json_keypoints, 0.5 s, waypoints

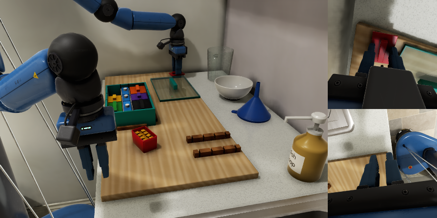R 310 -408 111, 4 -4 -100, -100 0 -4, 17. L 645 348 42, 0 0 -100, 15 -99 0, 30. Base. Camera 370 -827 445, 16 88 -45, 98 -18 -2
{"right": {"points": [305.6, -404.1, 231.1, 329.2, -408.3, 112.1, 291.8, -408.3, 110.5]}, "left": {"points": [645.5, 347.2, 162.3, 648.8, 323.1, 42.2, 641.6, 372.0, 42.4]}, "base": [0.0, 0.0, 0.000]}

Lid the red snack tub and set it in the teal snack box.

{"right": {"points": [305.3, -404.0, 231.2, 328.9, -408.2, 112.2, 291.5, -408.2, 110.6]}, "left": {"points": [644.9, 347.4, 158.4, 646.9, 337.3, 38.4, 643.9, 357.6, 38.4]}, "base": [0.2, 0.0, 0.000]}
